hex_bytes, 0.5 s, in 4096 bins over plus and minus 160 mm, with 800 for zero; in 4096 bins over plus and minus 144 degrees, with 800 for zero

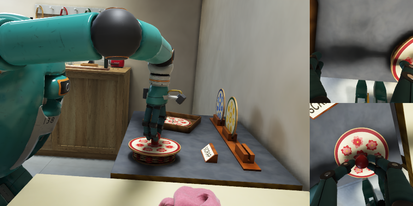R 18 265 841, -1 100 1, -39 0 -92, 26, tips 0 -23 146, 12 21 146, -12 20 147. L 24 292 991, 0 100 6, -4 6 -100, 126, tips 0 94 133, 12 -93 134, -12 -94 134. Base. Camera 338, 1 20 98, 100 -6 0

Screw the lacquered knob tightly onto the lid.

81280D7FF807802AB1F2980094776880070379A8006F679F7FF8007F8800800800000800800800800800800800800800800800800
